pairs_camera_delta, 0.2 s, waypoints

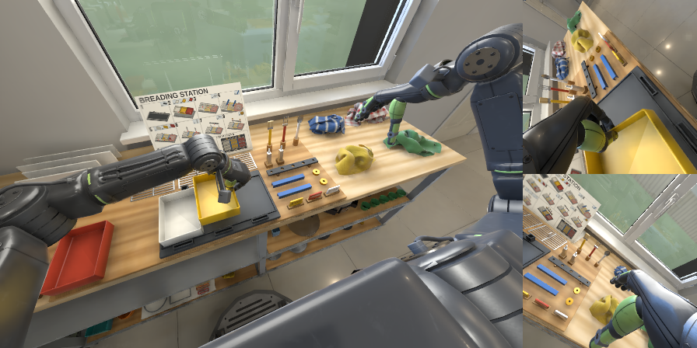R 310 -126 479, 0 66 75, -35 -70 62, 96, tips 15 -12 123, 21 106 124, 4 106 125, -13 107 122, -28 104 102. L -92 48 578, -32 52 79, -86 19 -47, 0, tips 15 -40 124, 17 -52 125, 7 -45 62, -10 -43 56, -22 -42 51. Base. Camera 1369, 0 -66 -75

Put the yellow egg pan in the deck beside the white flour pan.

R: position x=+0 y=+0 z=+0 rotation rx=+0.1 ry=+0.0 rz=+0.0 | L: position x=+2 y=+9 z=+11 rotation rx=-0.1 ry=-0.1 rz=+0.4 thumb thumb_x=+6 thumb_y=-37 thumb_z=-22 index index_x=+7 index_y=+33 index_z=-21 middle middle_x=+0 middle_y=+1 middle_z=+1 ring ring_x=+0 ring_y=+0 ring_z=+0 little little_x=+1 little_y=+0 little_z=+0 | base forward=+0 left=+0 turn_left=+0.0
